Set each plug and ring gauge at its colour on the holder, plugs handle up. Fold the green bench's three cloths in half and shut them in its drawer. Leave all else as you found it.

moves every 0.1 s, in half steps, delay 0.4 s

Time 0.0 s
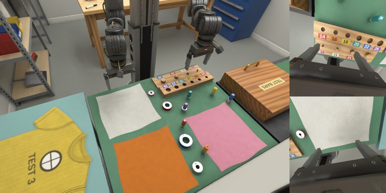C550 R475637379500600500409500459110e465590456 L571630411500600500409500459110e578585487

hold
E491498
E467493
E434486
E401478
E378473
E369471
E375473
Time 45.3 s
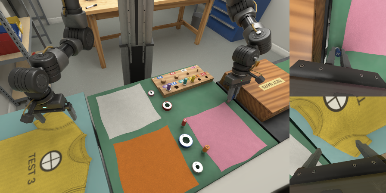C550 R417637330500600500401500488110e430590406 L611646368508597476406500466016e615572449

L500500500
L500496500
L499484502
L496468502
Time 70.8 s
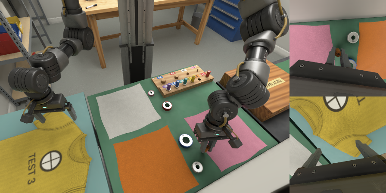C550 R417637330500600500401500488110e430590406 L562646303503597475401500488016e595556368

L499486502
L499470504
L500456510
L502452518
L512466539
L520484560e550502534
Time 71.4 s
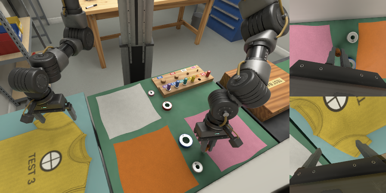C550 R417637330500600500401500488110e430590406 L561644303503597474401500488016e596556368

L524496572e554504541
L525498573
L524500575
L522500571
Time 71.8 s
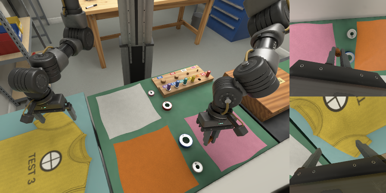C550 R417637330500600500401500488110e430590406 L563636309503597474401500488016e602555371

L524502572
L524500572
L524500575
L524500572
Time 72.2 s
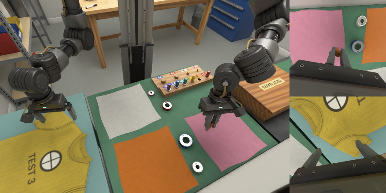C550 R417637330500600500401500488110e430590406 L568635325503597474401500488016e612556380

L522500571
L523500569e540486549
L524500572e540482551
L524500572e538484555
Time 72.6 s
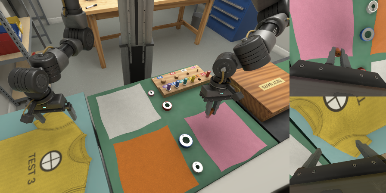C550 R417637330500600500401500488110e430590406 L573635342503597474401500488016e623556394

L524500575e537482559
L525500573e537478559
L524500572
L522500571
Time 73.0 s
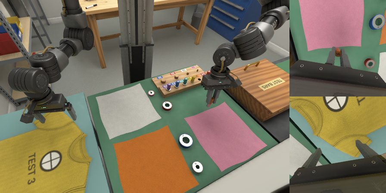C550 R417637330500600500401500488110e430590406 L578635357503597474401500488016e631553405

L521498572
L518498573
L508500573
L494502573
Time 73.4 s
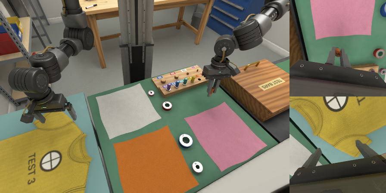C550 R417637330500600500401500488110e430590406 L583635372503597475401500488016e638548418

L485502572
L481502564
L482506555
L482510544
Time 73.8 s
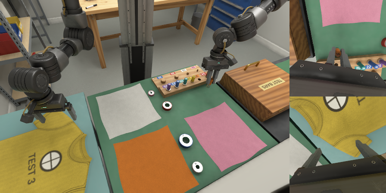C550 R417637330500600500401500488110e430590406 L585635386503597475401500488016e642544427

L487510530
L492508519
hold
hold
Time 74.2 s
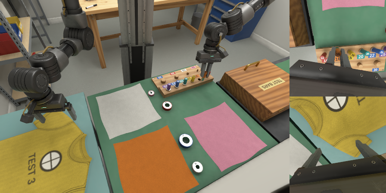C550 R417637330500600500401500488110e430590406 L581636399503597475401500488016e642544439

hold
L499500497
L499502497
hold
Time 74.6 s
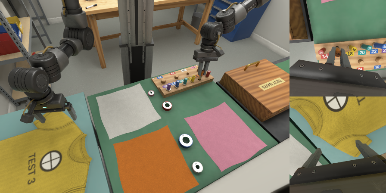C550 R417637330500600500401500488110e430590406 L580638403503597475401500488016e640546444

L501502498
L500502500
L500504500
L500506500
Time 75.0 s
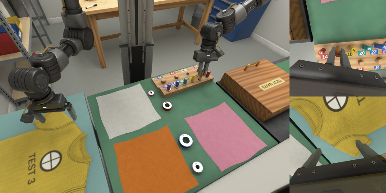C550 R417637330500600500401500488110e430590406 L580638402503597475401500488016e640546443

L500506500
L500508500
L500510500
L500510500
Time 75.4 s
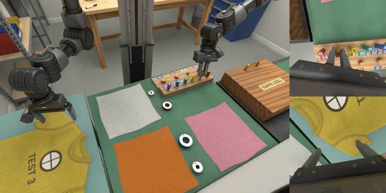C550 R417637330500600500401500488110e430590406 L580639402503597474401500488016e639547443

L497508501
L497508501
L500508500
hold
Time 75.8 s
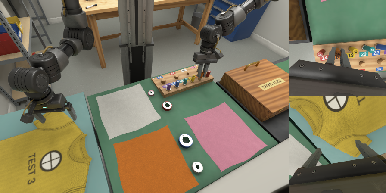C550 R417637330500600500401500488110e430590406 L580641402503597475401500488016e639547443

L500502500
hold
hold
L500500500500502500518
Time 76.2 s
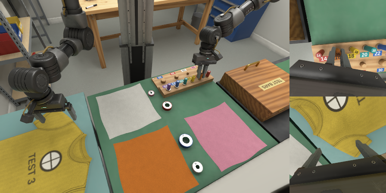C550 R417637330500600500401500488110e430590406 L580643402503597474401500488016e638549444

hold
hold
hold
hold
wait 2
